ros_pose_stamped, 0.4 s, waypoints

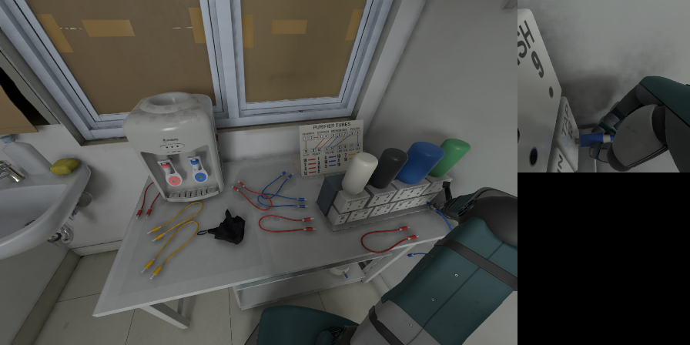R 626 -457 790, 67 13 -73, 3 -99 -15, 5, tips 10 36 123, 18 57 127, 4 54 125. Base. Camera 22 190 1397, 73 15 -66, 20 -98 0
pose: {position: {x: 0.6260, y: -0.4569, z: 0.7901}, orientation: {x: -0.930, y: 0.015, z: -0.360, w: 0.074}}
gripper: {position: 0.0046}
thumb: {thumb_x: 0.0104, thumb_y: 0.0362, thumb_z: 0.1234}
index: {index_x: 0.0175, index_y: 0.0572, index_z: 0.1267}
middle: {middle_x: 0.0040, middle_y: 0.0544, middle_z: 0.1252}
base: {forward: 0.0000, left: 0.0000, turn_left: 0.000}

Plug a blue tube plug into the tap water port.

pose: {position: {x: 0.6375, y: -0.4506, z: 0.7906}, orientation: {x: -0.930, y: 0.008, z: -0.359, w: 0.075}}
gripper: {position: 0.0000}
thumb: {thumb_x: 0.0175, thumb_y: 0.0601, thumb_z: 0.1135}
index: {index_x: 0.0194, index_y: 0.0347, index_z: 0.1172}
middle: {middle_x: 0.0049, middle_y: 0.0452, middle_z: 0.1204}
base: {forward: -0.0001, left: 0.0000, turn_left: 0.000}
